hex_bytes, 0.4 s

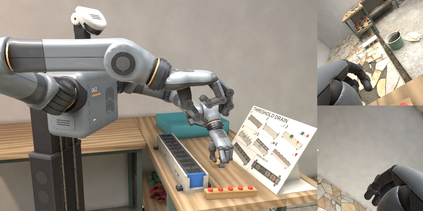R 117 139 551, 49 87 7, 86 -50 11, 31, tips 17 23 124, 26 71 124, 6 70 124, -13 40 66. L 230 438 935, 0 100 -4, -34 4 94, 20, tips 18 -21 108, 26 -70 109, 6 -44 75, -13 -40 67. Base. Camera 565, 0 21 98, 100 0 0

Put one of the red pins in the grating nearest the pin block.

800800800800800800AD180080080080080080080080080080080080077B749AD17CD7EAAC8E5E7FA7BA7F77F68437EA8008017E28008007E2800800800
